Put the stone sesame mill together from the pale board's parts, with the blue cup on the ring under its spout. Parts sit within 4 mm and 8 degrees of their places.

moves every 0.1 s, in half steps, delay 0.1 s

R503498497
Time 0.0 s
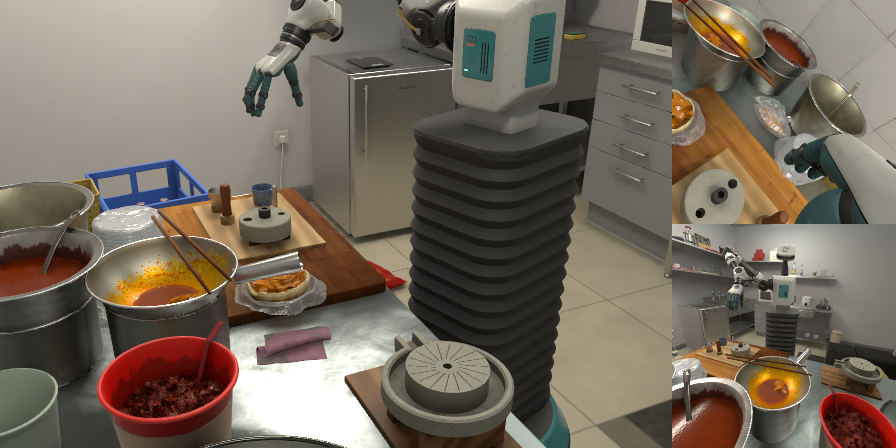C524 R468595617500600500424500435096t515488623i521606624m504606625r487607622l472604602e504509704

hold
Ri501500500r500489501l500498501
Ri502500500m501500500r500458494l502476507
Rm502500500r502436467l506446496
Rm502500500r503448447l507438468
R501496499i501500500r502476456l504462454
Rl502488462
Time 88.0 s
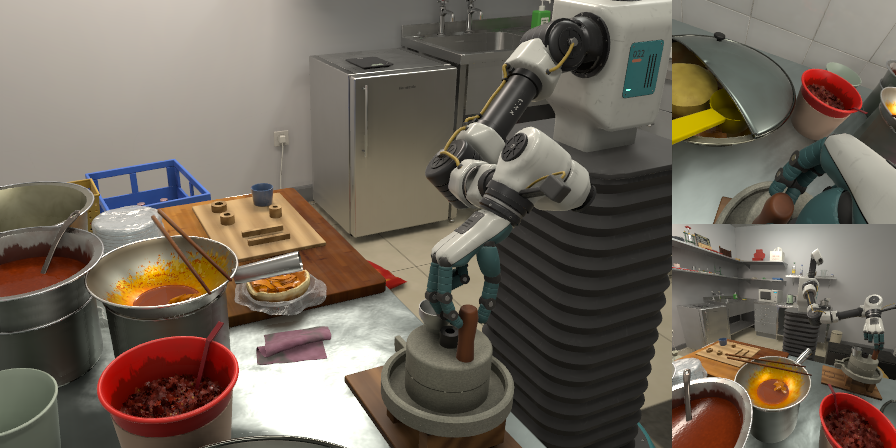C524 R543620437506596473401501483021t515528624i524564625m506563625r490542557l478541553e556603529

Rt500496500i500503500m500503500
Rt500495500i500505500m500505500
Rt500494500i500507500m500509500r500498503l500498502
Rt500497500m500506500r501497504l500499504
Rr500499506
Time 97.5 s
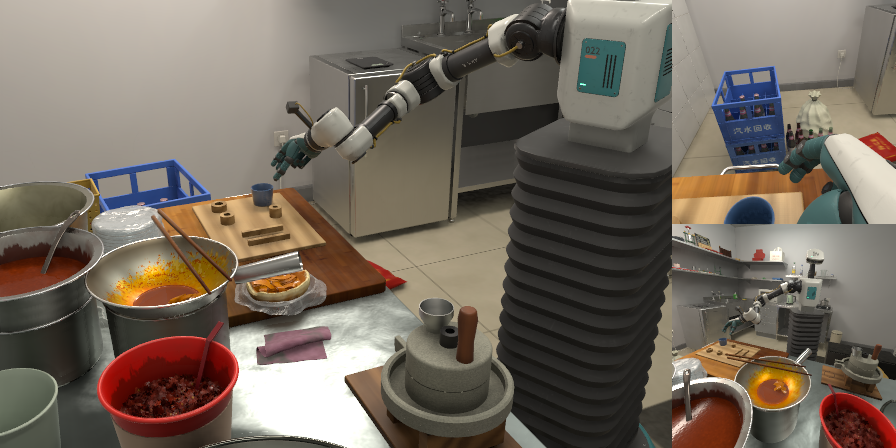C524 R461647656436576495492500600074t515502625i523591626m507591626r490540566l479539559e558598679

R469538494t500506500i500497500m500497500r500500499l500500499
R477532497t500498500i500499500m500500501r500500501l500500501
R486524497500500500500
R490520498m500501500
R490520498
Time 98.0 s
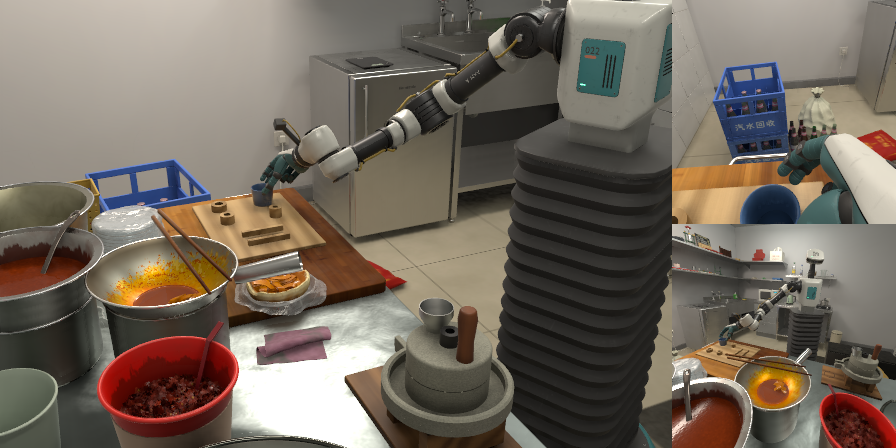C524 R454657655436577496493500600068t515506625i523589626m507589626r490540566l479539559e559613665

hold
R499502499
hold
hold
hold
hold
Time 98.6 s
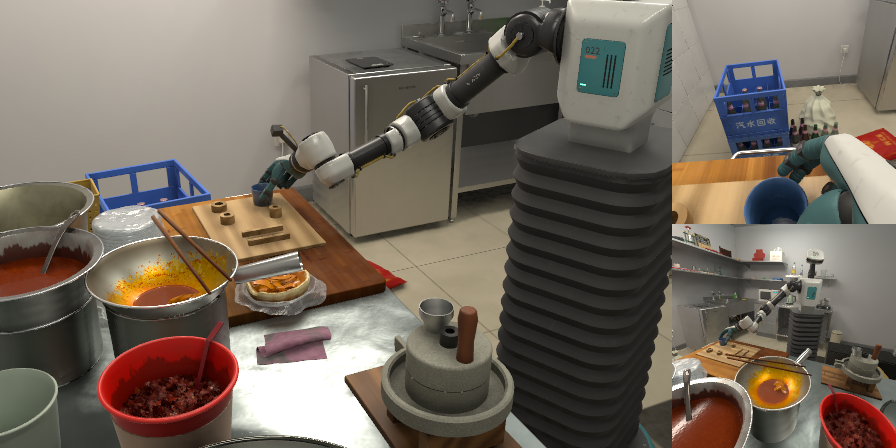C524 R452660655436577496493500600069t515504625i523589626m507589625r490540566l479539560e559615662

Rt500504500i500496500m500495500
hold
Rt500504500i500496500m500495500
Rt500504500i500496500m500495500
Rt500504500i500496500m500495500
Rt500504500i500496500m500495500
Rt500504500i500495500m500495500
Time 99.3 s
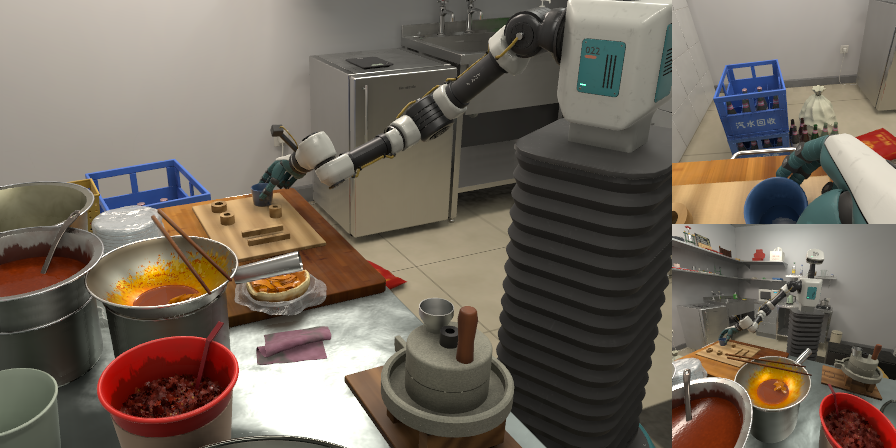C524 R452660655436577496493500600057t515510625i523583626m506582626r490540566l479539560e559615662

Rt500504500i500495500m500495500
Rt500499500i500495500m500499500
Rt500502500i500499500m500499500
Rt500508500i500498500m500497499r500500498l500500498
Rt500509499r500500497l501500497
Rt500509499i500497499m500495499
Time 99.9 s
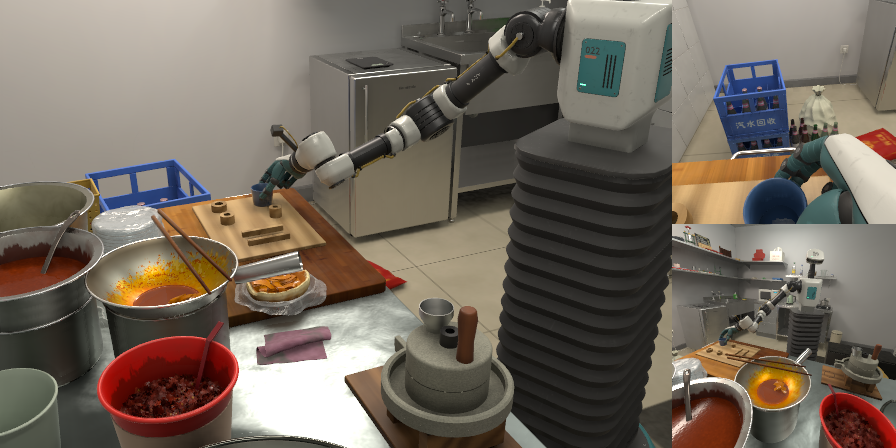C524 R452660655436577496493500600051t515512625i523578626m506578626r490540565l478539559e559615662

Ri500496499r500500497l501501497
Rr500500497
Rl500500498
Rr500500497l500500498
hold
R503482497
R504454496500498500500t501508500r500501499l500501498
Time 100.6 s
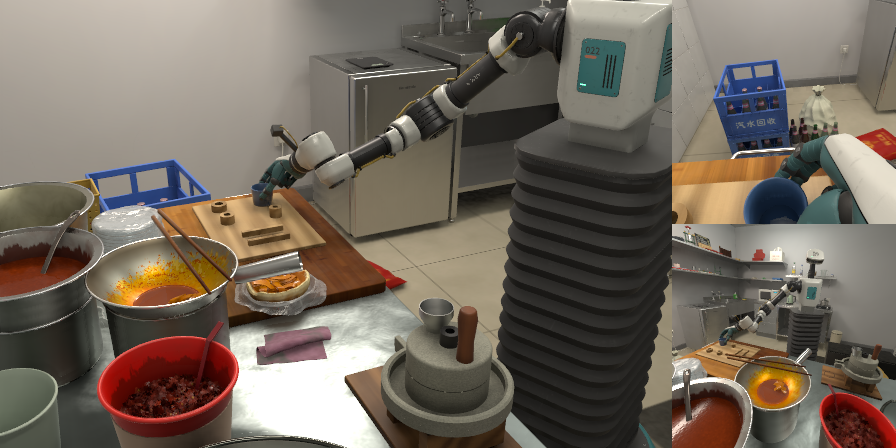C524 R452660655436577496493500600050t515513624i524578625m507577626r490540559l479540554e559615662

R509436480500492500500
R519436456500484500500
R532454430500476500500t501508499r500501499
R539472411500468500500
R544486399500462500500
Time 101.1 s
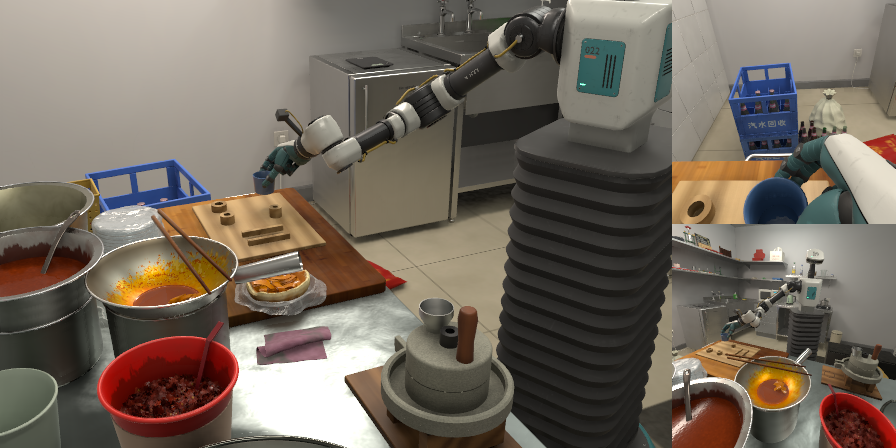C524 R456649647437577489483500599050t515512625i524578625m507577626r490541558l478541552e559609669

R545490394500460500500
R544490396500460500500
R542490394500462500500
R542490394500462500500
R542490394500462500500
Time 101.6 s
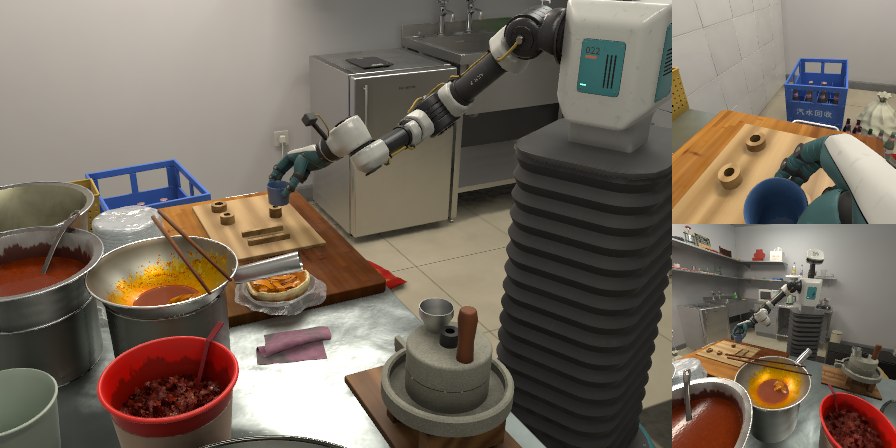C524 R467646620444577469452500588050t515512624i524578625m507577626r490541558l478541552e565616667

R542490394500460500500
R542488394500460500500
R544490396500462500500
R542490394500462500500
R542490394499462499500
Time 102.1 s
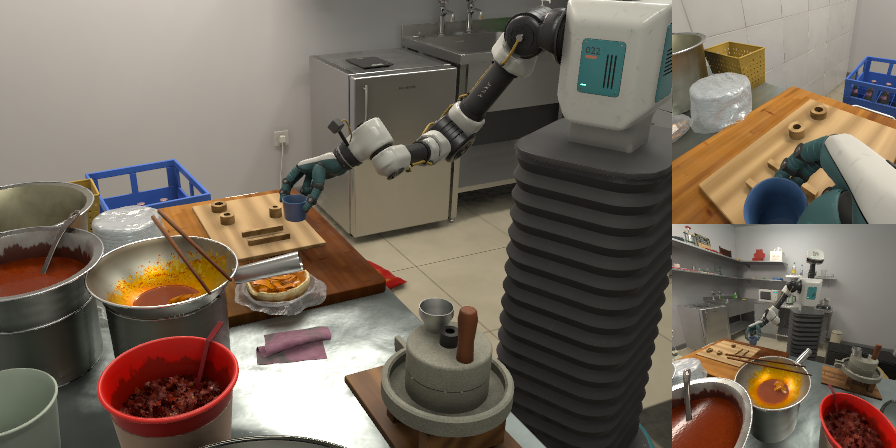C524 R479644590459577452424499564050t515512624i524578625m507577626r490541558l478541552e574630651

R542488394499460499500
R541488396499460501500
R541488396499460501500
R542490394500462500500
R542490394500462500500
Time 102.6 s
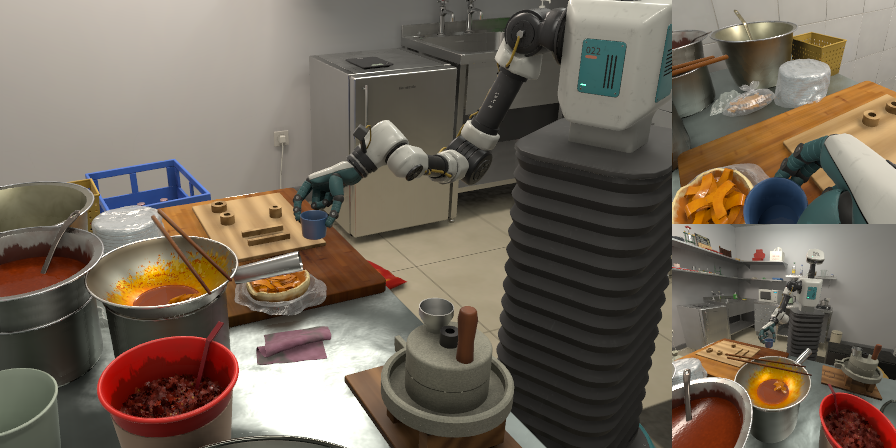C524 R489642566475577441408500538050t515512624i524578625m507577626r490541558l478541552e580635636

R542490394500462500500
R542490394500462500500
R542490394500460500500
R541488393500460500500
R541488393499462499500
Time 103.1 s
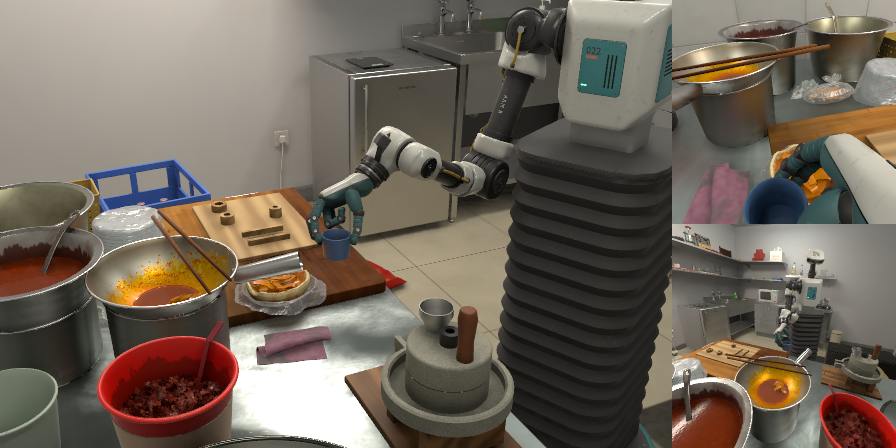C524 R501641536499577436400500502050t515512624i524578625m507577626r490541558l478541552e585636610

R542488394499462499500
R542490394500462500500
R542488394500462500500
R538488407500466500500
R532490424499472501500
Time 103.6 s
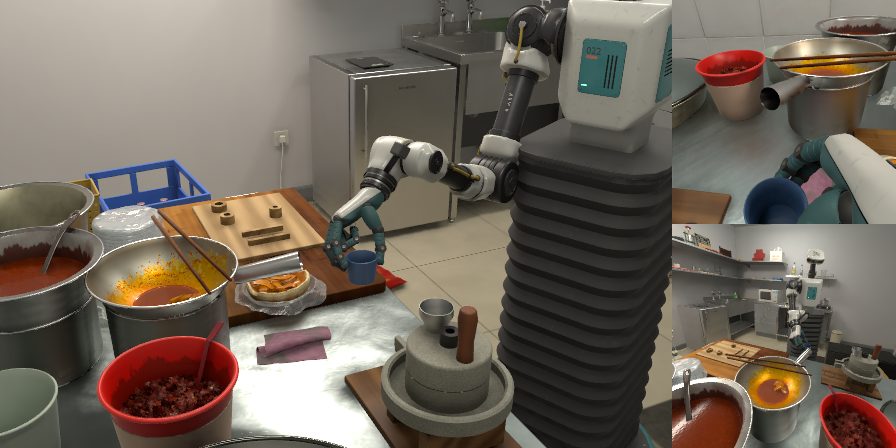C524 R511639512518577439404500472050t515512624i524578625m507577626r490541558l478541552e585631595

R520494452499482501500
R512494480
hold
hold
hold
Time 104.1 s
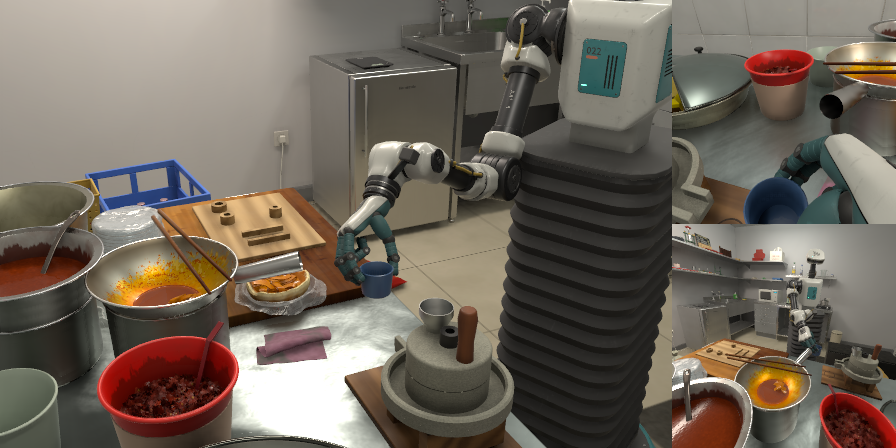C524 R516638501526577442409500459050t515512624i524578625m507577626r490541558l478541552e585627588

hold
hold
hold
R501498501
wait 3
R506516486500490500500
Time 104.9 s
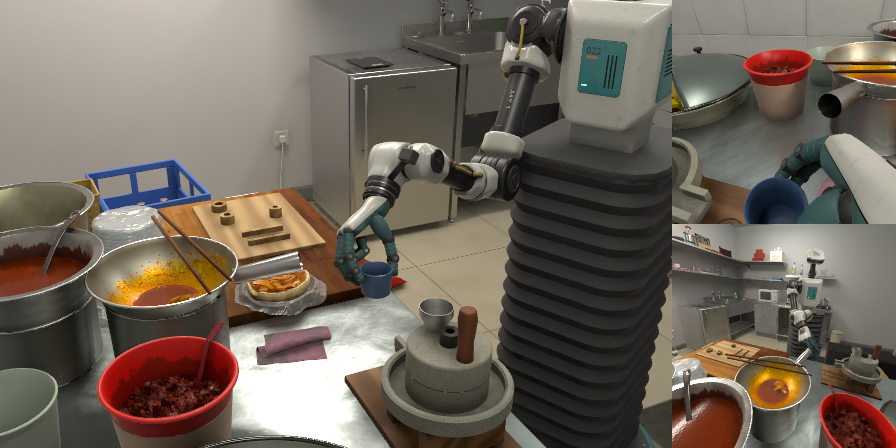C524 R515638501526577441409500459050t515512624i524578625m507577626r490541558l478541552e585627588

R509540472500478500500
R512560461500468500500
R513564456500464500500
R515566455500464500500
R515562458500466500500
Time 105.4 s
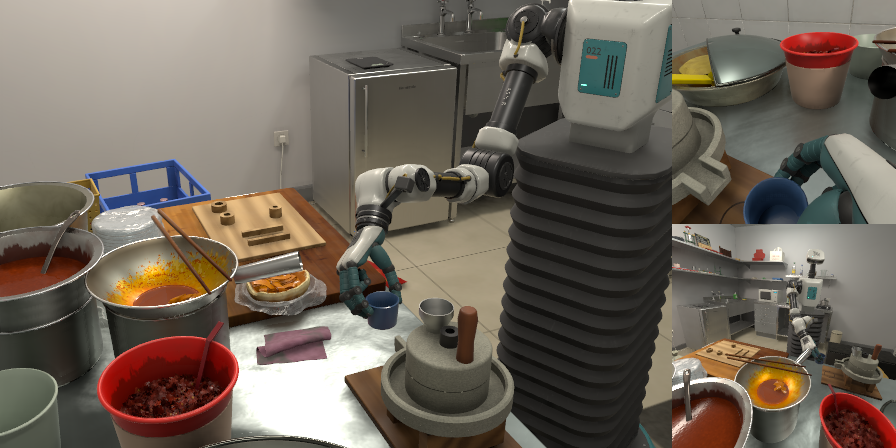C524 R518651493539577449420500439050t515512624i524578625m507577626r490541558l478541552e580624586

R512556472500476500500
R507546487499488501500t502508500i499496500r499501499
R503526497499496501500
R503506500
hold
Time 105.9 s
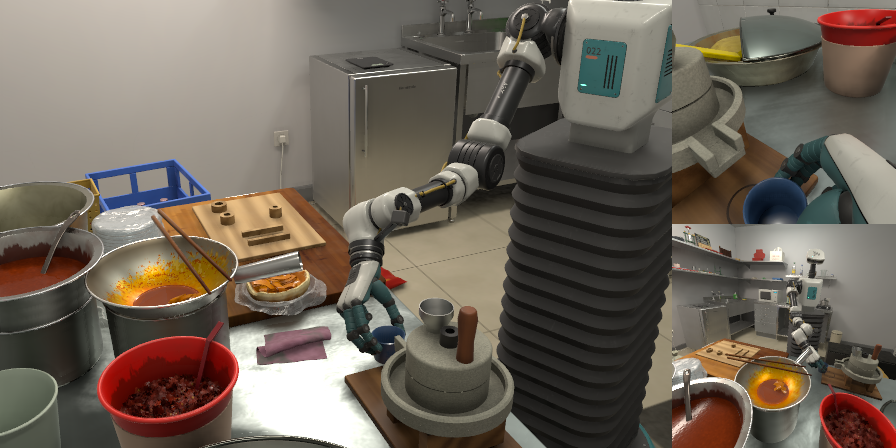C524 R520663488546577455430500428050t516512625i523578626m507577626r490542557l478541552e573618582

hold
hold
hold
R510500482t499508499
R516502465
R522504454
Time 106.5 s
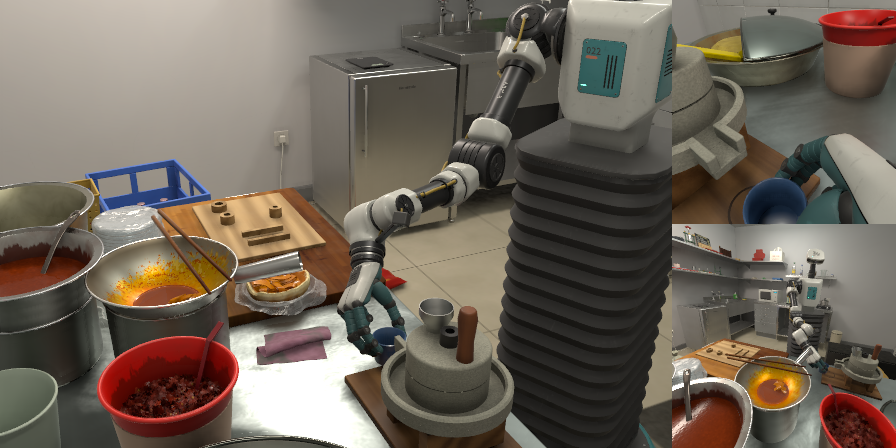C524 R521664485546577455430500428050t516512625i523578626m507577626r490542557l478541552e573616579

R519504456
R517506466
R510506479t501506500i500497500m500497500
Rt500502500i500499500m500499500
R504500499t500499500i500501500m500501500
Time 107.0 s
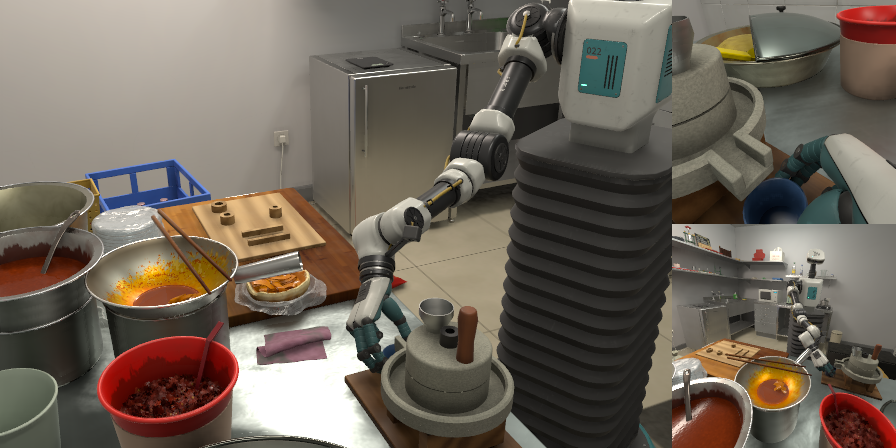C524 R524665477546577455430500428051t516511625i523578626m507577626r490542557l478541552e572609573

Rt500497500i500504500m500504500
Rt500495500i500506500m500506500
Rt500492500i500510500m500511500r500499504l501498502
Rt500496500i500507500m500508500l500498505
Rl500499505
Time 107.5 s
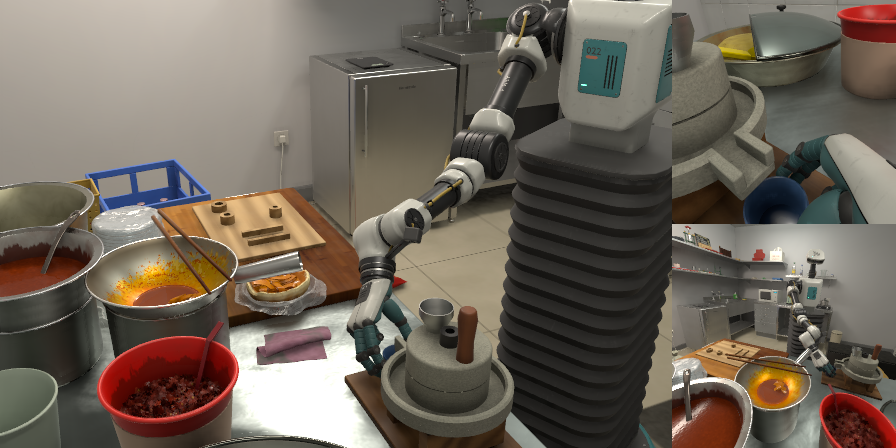C524 R524666477546577455430500428068t515504625i523587626m507587626r490541560l479539554e573609573

Rr501498504l500500503
Rl501500502
Rr500499503l501500502
hold
Rr500500502l500500502
Rr500501502
R493490510
R476482527
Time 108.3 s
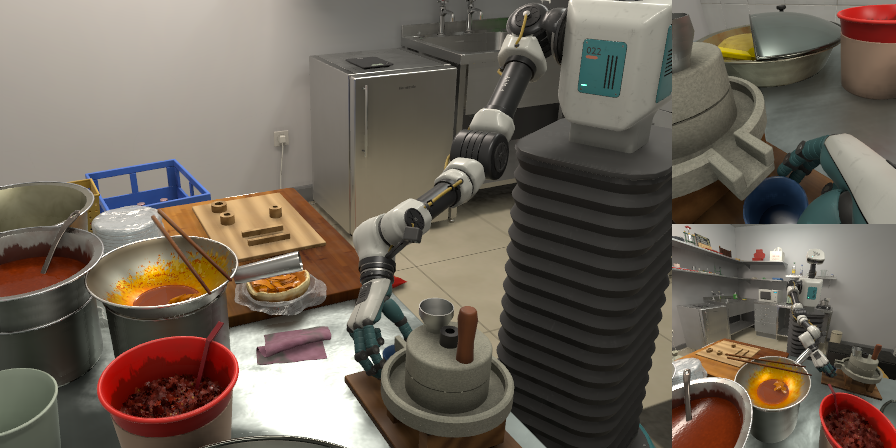C524 R524666477546577455430500428068t515505625i523588626m507588626r490540566l479539559e573609573

R460474545
R453470552
R460464559t500494500i500506500m500506500
R478456566
R499450574
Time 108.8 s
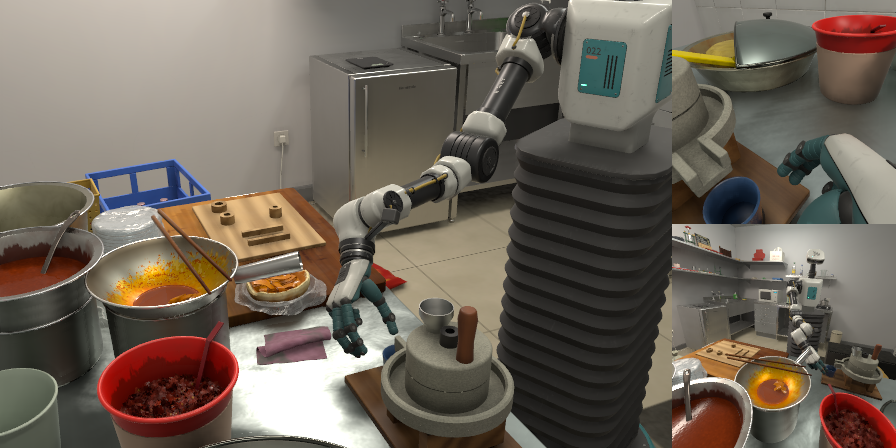C524 R515660488546577455430500429071t515504625i523589626m507590626r490540566l479539560e569614580

R517442578
R527440580
R530438580
R527444574
R522456560
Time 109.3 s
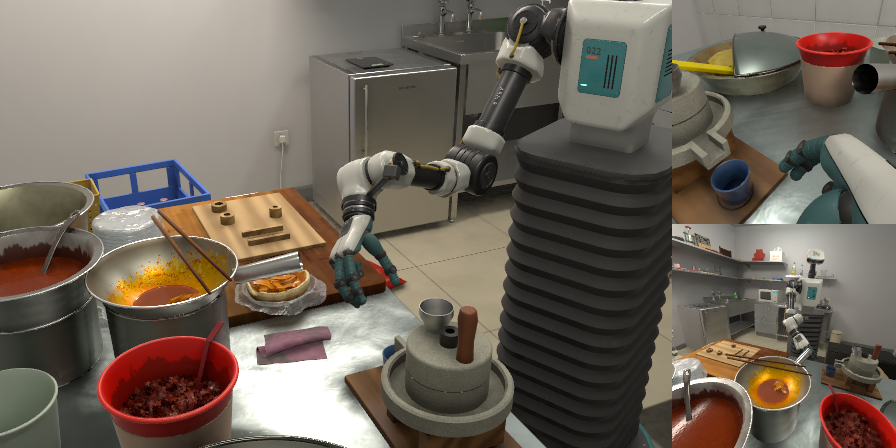C524 R517647507545577455430500429080t515499625i523594626m507594626r490540566l479539560e573627597

R515468538
R508482517
hold
hold
hold
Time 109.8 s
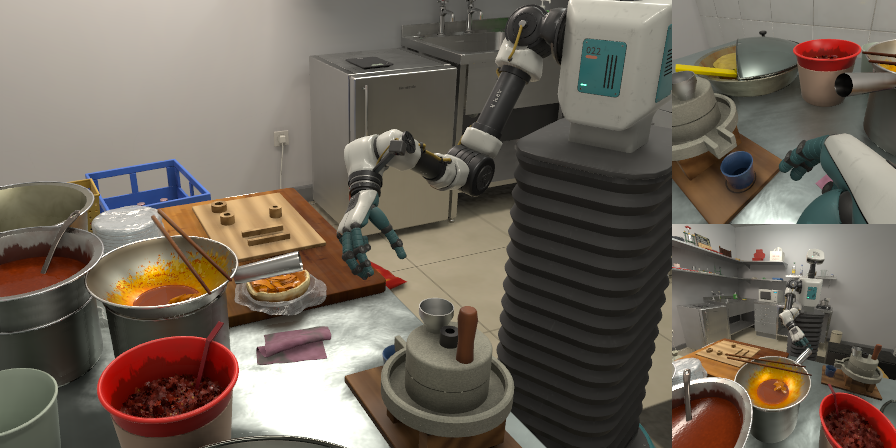C524 R520641516546577455430500428080t515499625i523594626m507594626r490540566l479539560e573630605

hold
hold
hold
hold
hold
